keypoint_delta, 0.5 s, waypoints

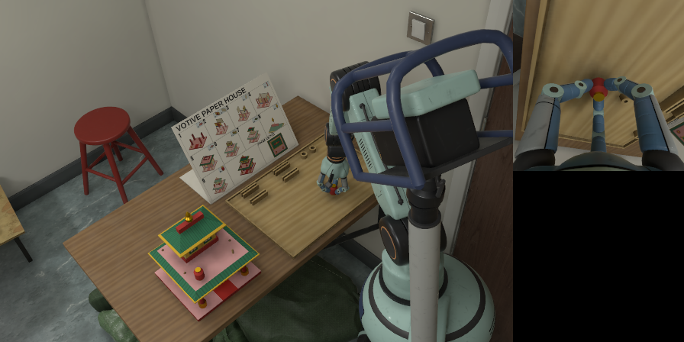R 131 1341 1279, -5 100 6, -65 -7 75, 21, tips 0 -18 145, 16 8 145, -17 10 145. Base. Camera 1376, -7 69 72, 100 10 0

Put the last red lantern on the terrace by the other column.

R467443467490499512509501489t500519490i476486484m525486484
